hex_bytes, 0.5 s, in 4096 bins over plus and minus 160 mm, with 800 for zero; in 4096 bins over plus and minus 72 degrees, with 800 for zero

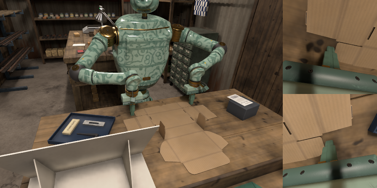R -41 571 814, 0 100 0, -95 0 -33, 0. L 322 571 942, 1 100 -1, -95 0 -32, 0. Base. Camera 583, 1 48 88, 100 -2 0

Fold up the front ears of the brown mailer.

8077A87748867FC7F6FFF80482D7DB800800800FF8800800800
